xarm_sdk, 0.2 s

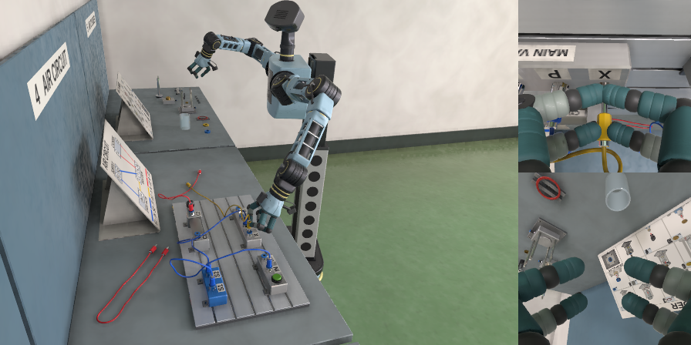R 488 -326 1115, 43 -26 -87, 52 86 0, 29, tips 19 -23 109, 19 23 109, -19 23 109, -19 -23 109. L 206 737 890, 53 15 -84, -26 97 1, 0, tips 19 3 110, 19 -6 110, -19 -10 107, -19 10 107. Base. Camera 254 1720 1586, -5 -89 -45, -100 4 4
right.set_servo_cartesian([487.9, -326.1, 1114.7, 179.9, 29.8, 148.9])
right.set_gripper_position(224)
right.move_thumb(18.6, -22.8, 109.0)
right.move_index(18.6, 22.8, 108.9)
right.move_middle(-18.6, 22.9, 109.3)
right.move_ring(-18.6, -23.3, 109.4)
left.set_servo_cartesian([206.3, 736.7, 889.5, 179.6, 33.2, -165.2])
left.set_gripper_position(0)
left.move_thumb(18.6, 3.4, 109.6)
left.move_index(18.6, -6.0, 110.4)
left.move_middle(-18.6, -10.4, 107.4)
left.move_ring(-18.6, 10.0, 107.1)
base.move(0.0, 0.0, 0.0)

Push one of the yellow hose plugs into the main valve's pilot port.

right.set_servo_cartesian([487.6, -326.6, 1114.7, 179.9, 29.8, 148.9])
right.set_gripper_position(222)
right.move_thumb(18.6, -22.8, 108.9)
right.move_index(18.6, 22.7, 108.7)
right.move_ring(-18.6, -23.4, 109.3)
left.set_servo_cartesian([204.7, 736.2, 887.1, 179.6, 33.2, -165.2])
left.move_thumb(18.6, -8.0, 99.6)
left.move_index(18.6, 11.5, 94.2)
left.move_middle(-18.6, 2.4, 97.0)
left.move_ring(-18.6, -2.3, 97.1)
base.move(-0.1, -0.1, 0.0)
